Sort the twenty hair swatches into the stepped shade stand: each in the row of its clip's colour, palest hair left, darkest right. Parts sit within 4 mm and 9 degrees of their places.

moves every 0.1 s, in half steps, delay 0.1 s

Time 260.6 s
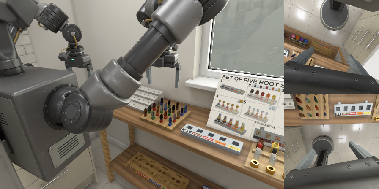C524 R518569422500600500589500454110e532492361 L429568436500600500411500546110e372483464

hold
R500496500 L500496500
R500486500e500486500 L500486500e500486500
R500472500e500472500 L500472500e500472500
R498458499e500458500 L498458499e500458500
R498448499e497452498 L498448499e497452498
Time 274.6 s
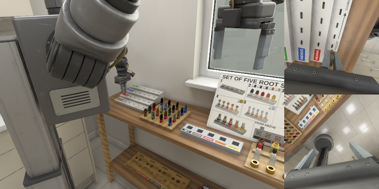C524 R558532360500600500539500408110e530455304 L460627539500600500435500424011e411522553

L501560498
L500546500
L500532500
L500520500
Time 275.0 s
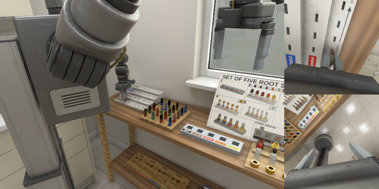C524 R558532360500600500539500408110e530455304 L460639539500600500436500423011e417528553

L501516498e498514499
L500510500
hold
hold
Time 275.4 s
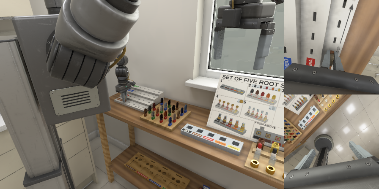C524 R558532360500600500539500408110e530455304 L460641538500600500436500423011e417530553

hold
L500500500500500500514
hold
hold
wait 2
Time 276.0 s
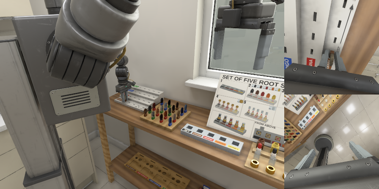C524 R558532360500600500539500408110e530455304 L460641539500600500436500423025e417530553

hold
L498496499
L498476499
L501452498
L513430491500490500500
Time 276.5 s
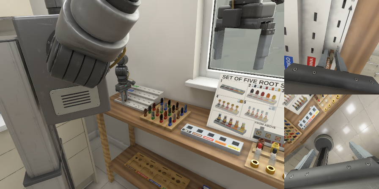C524 R558532360500600500539500408110e530455304 L460638539500600500436500423025e416529553

L525422480500480500500
L551436461500468500500
L573462445500460500500
L587484434499454502500
